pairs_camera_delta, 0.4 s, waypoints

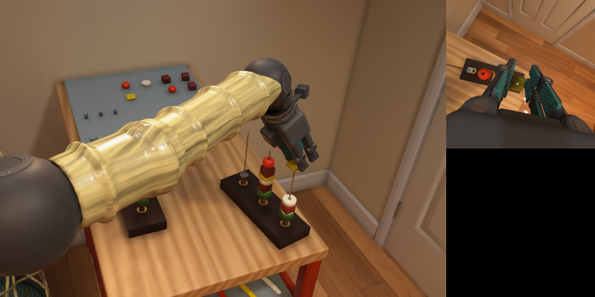R 163 11 978, 38 55 74, 55 51 -66, 29. Base. Camera 803, 5 -81 -59

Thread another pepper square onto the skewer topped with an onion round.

position x=-1 y=+16 z=+12 grip=-3 | base forward=+0 left=+0 turn_left=+0.0
